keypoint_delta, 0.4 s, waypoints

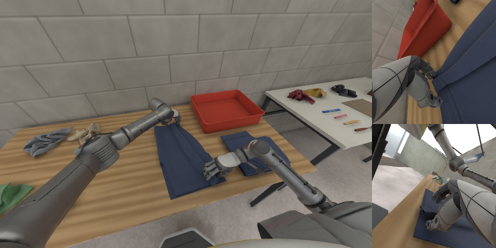R 133 596 261, -44 88 -18, -86 -47 -19, 59, tips 13 14 134, 25 89 136, 7 89 135, -11 89 131. L -98 594 636, -22 95 23, -86 -8 -50, 60, tips 12 -13 134, 25 -89 135, 6 -89 135, -11 -89 132. Base. Head -14 43. Camera 631, 0 69 73, 100 0 0

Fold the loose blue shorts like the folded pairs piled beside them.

R500497500504502501497498499t500500500i500500499m500500499r500500500 L500498500503500503496499498t500500500i500500500m500501500r500500500 B500500500
